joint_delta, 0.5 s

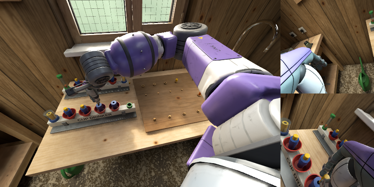R joints 122 48 -100 123 54 -75 82, 503 -125 141, 0 0 -100, 100 -1 0, 6, tips 15 36 124, 24 55 126, 6 58 125, -10 43 56. L joints 125 89 -60 121 91 -92 32, 399 361 340, 0 0 -100, -100 0 0, 96, tips 15 12 123, 21 -106 124, 4 -106 125, -13 -107 122. Torso joints 428. Base. Head -44 44. Camera 147 -57 474, 52 -50 -70, -69 -72 0

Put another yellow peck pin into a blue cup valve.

R491497497497489504504494t502511497i498493497m500494497r500500500 B500500500
